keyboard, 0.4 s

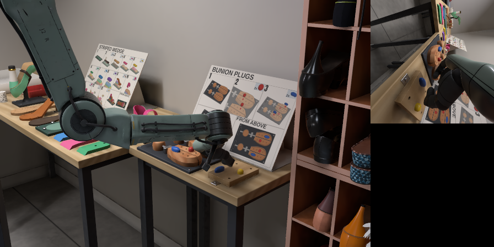R 106 546 1238, 52 71 47, -67 0 74, 17, tips 22 31 129, 23 82 130, 8 52 89, -14 48 79. Camera 597, 0 32 95, 100 1 0

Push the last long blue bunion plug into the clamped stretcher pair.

> f6 x1
